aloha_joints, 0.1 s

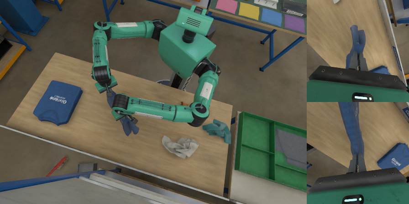R joints 106 23 -85 80 102 -103 -21, 641 -91 1234, 0 0 -100, 98 -18 0, 4. L joints 112 20 -98 72 110 -96 132, 675 93 1238, 0 -1 -100, 99 -17 0, 5. Torso joints 696. Base. Camera 786 351 2123, -31 -22 -93, -72 69 8
[1.962, 0.353, -1.705, 1.257, 1.916, -1.678, 2.300, 0.04, 1.842, 0.402, -1.488, 1.393, 1.787, -1.795, -0.360, 0.04, 0.696, 0.000, 0.000, 0.000]

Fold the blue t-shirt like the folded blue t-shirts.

[1.969, 0.352, -1.711, 1.249, 1.920, -1.677, 2.397, 0.00, 1.840, 0.371, -1.491, 1.299, 1.767, -1.803, -0.528, 0.00, 0.696, 0.000, 0.000, 0.000]
